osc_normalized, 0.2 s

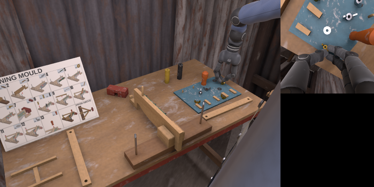R 728 -770 854, 4 11 -99, 88 46 9, 0, tips 0 -8 176, 15 9 178, -15 6 177. Base. Camera 58 247 1593, 67 -45 -59, -58 -82 -3

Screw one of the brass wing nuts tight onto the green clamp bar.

[0.003, 0.004, 0.100, 0.000, 0.000, 0.000, 1.00, 0.000, 0.000, 0.000, 0.000, 0.000, 0.000, 0.000, 0.000, 0.000, 0.000, 0.000, 0.000]
